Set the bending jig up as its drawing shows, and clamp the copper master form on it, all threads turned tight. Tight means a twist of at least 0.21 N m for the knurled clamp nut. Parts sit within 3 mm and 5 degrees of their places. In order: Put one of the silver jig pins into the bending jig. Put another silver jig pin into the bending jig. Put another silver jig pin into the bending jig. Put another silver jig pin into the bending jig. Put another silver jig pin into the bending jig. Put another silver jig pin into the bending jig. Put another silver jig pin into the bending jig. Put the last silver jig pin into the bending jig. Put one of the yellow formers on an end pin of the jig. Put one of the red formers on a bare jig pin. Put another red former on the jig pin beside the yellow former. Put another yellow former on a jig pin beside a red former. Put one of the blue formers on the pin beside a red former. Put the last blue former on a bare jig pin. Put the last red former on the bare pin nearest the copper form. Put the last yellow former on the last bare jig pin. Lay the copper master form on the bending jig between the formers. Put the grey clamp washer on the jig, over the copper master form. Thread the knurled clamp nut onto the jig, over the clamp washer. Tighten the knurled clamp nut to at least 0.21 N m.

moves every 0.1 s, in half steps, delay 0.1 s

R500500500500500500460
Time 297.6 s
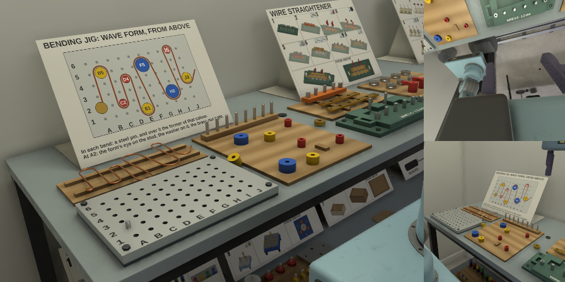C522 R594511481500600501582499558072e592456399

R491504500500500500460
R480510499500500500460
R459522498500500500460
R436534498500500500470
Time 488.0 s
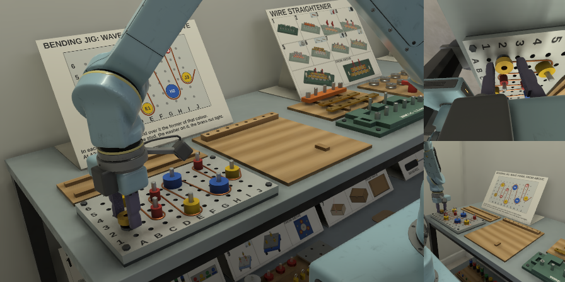C522 R464585381500600500424500565035e524478378

R504500515498396499500
R502500514500394500500
R499500515500394500500
R496502513498396499500
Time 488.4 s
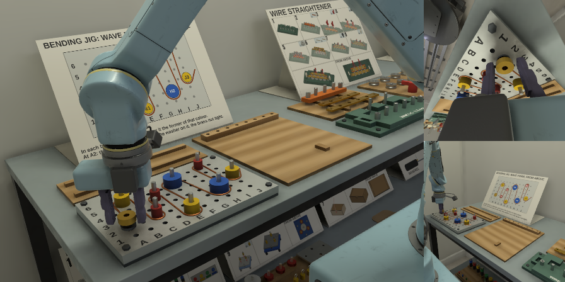C522 R465585384500600500400500491035e524478387

R491502514498396499500
R489502513498394499500e495512538
R489500508498402499500
R488500506498414499500
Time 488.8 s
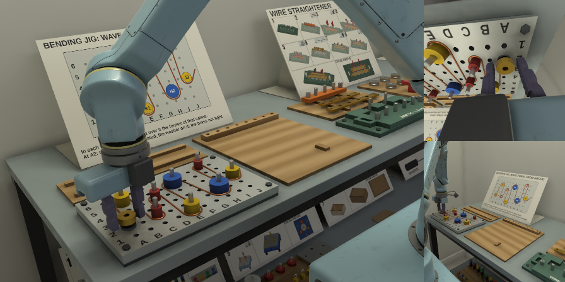C522 R464585387500600500429500430035e524480397

R492500503500440500500
R495500497500472500500
R498500495500494500465
R499500497
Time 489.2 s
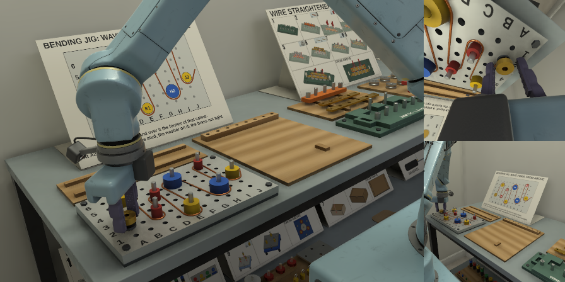C522 R462585387500600500476500403035e523481401

hold
hold
hold
hold
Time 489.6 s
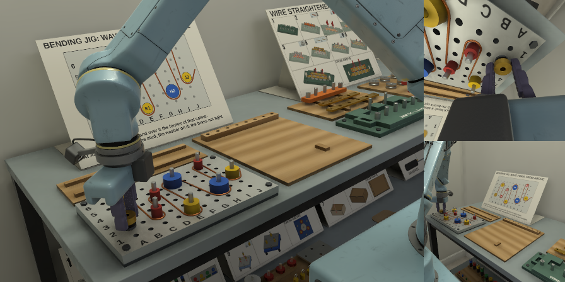C522 R462585387500600500476500403026e523482401

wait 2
R504500500500532500500
R507500499500564500500
R509500495500588500500
R510500494502600501500
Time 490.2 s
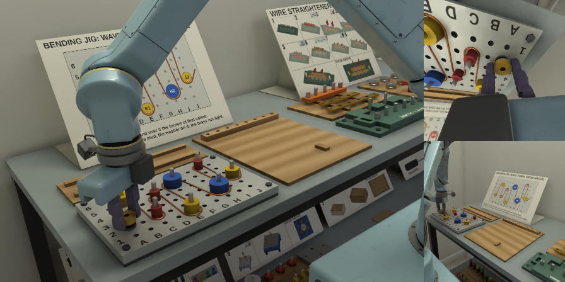C522 R463585386500600500448500415026e523481399

R508500493502606501500
R507500490502606501500e503490453
R504498491502606501500e501492452
R503498490502606501500e500494453
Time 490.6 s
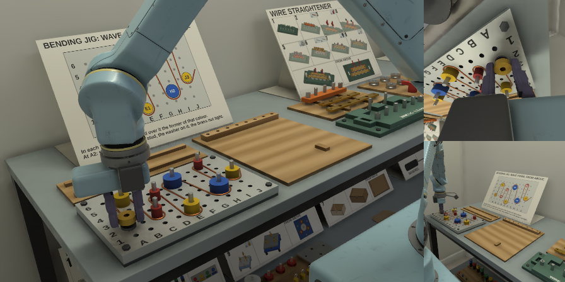C522 R464585384500600500403500477026e524478391

R501498489502606501500e498496454
R498498490503606499500e498500454
R495498491502606501500e495502455
R493498492502606501500e495504455
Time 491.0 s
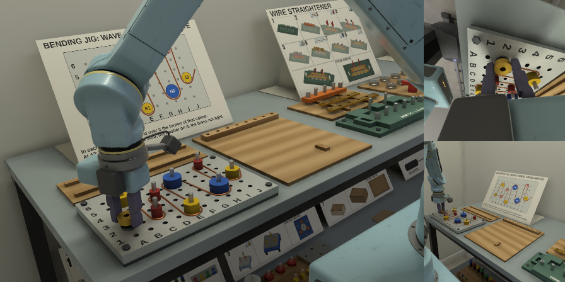C522 R464585382500600500415500553026e523478381

R492498494502606501500e495506455
R491498496502606501500e494508457
R490498497502604501500e492510456
R488498501502606501500e492512456
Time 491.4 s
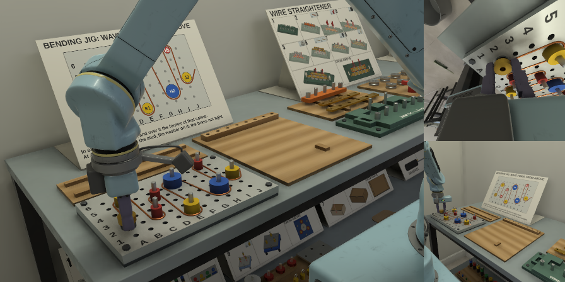C522 R462585380500600500478500598026e522479372

R488498503501606498500e491514458
R488498506501606498500e491516458
R490498506502606501500
R491496509502604501500
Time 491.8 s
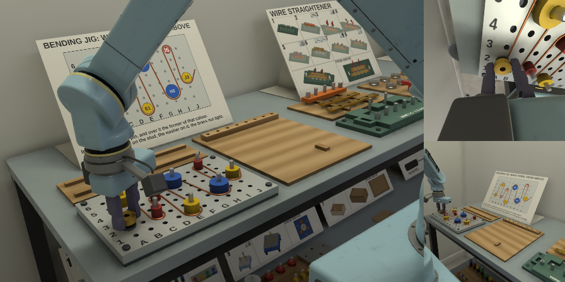C522 R460585381500600499547500588026e520482363

R492496512502604501500
R494496513503606499500
R496496513503606499500
R498496513502604501500e490526455
